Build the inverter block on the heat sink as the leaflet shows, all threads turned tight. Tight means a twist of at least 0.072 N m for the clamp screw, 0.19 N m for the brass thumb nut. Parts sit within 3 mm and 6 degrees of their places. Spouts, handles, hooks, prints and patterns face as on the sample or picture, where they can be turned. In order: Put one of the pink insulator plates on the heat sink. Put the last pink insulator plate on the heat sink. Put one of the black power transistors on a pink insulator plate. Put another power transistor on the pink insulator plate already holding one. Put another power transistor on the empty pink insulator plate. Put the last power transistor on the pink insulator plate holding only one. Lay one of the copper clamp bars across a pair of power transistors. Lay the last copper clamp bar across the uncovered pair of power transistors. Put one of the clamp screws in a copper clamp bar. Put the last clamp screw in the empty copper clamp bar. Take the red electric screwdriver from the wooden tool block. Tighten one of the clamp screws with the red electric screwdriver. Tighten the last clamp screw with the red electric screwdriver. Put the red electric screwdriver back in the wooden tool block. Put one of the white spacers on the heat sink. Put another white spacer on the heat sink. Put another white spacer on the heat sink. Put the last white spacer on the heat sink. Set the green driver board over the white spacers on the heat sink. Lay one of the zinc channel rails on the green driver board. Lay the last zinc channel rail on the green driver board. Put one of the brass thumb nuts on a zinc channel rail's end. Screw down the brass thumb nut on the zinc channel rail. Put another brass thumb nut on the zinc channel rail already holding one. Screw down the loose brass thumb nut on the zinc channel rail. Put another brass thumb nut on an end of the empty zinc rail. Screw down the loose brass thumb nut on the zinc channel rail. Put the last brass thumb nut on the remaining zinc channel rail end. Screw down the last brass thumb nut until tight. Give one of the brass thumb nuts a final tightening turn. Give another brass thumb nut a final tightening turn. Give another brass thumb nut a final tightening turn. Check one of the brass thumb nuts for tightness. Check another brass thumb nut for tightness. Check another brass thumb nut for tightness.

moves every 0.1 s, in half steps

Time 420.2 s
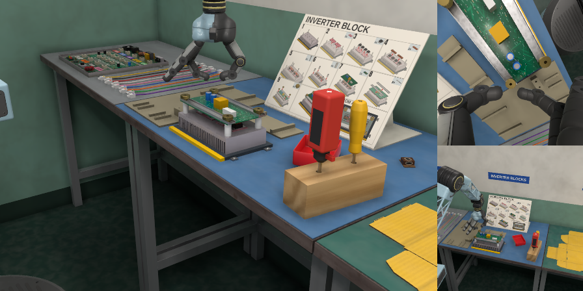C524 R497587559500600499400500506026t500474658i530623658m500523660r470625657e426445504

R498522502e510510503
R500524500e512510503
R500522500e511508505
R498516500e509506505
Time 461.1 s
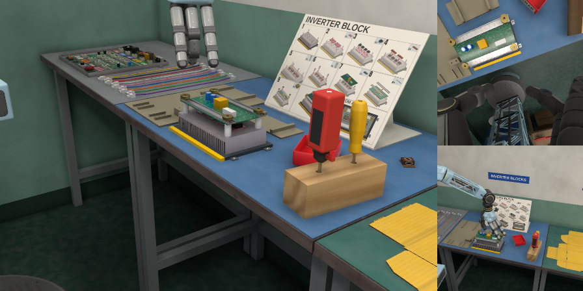C524 R484557503501600500518500402060t500457667i530623659m500541669r470625657e388428526

hold
hold
hold
hold
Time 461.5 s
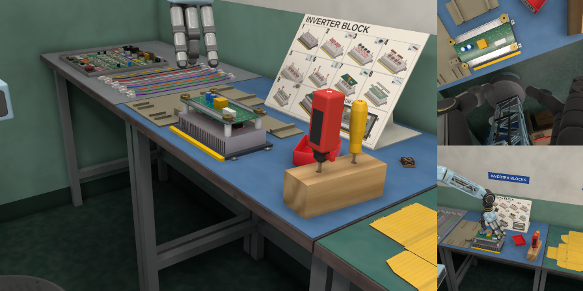C524 R484557503500600500518500402060t500457667i530623659m500541669r470625657e388428526

done
